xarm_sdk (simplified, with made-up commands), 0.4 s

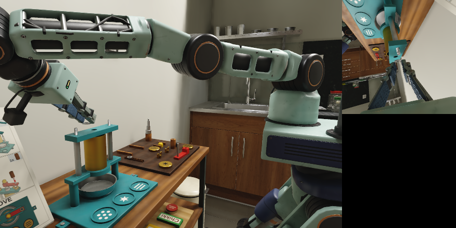R 520 357 240, 26 -78 -57, 95 31 0, 19. Base. Camera 78 727 339, 45 -88 -17, -89 -46 1
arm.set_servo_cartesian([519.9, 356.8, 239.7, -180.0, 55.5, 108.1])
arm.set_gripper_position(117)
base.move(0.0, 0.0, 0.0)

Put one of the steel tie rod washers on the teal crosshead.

arm.set_servo_cartesian([518.1, 370.1, 245.4, -180.4, 55.8, 119.6])
arm.set_gripper_position(2)
base.move(0.0, 0.2, 0.0)
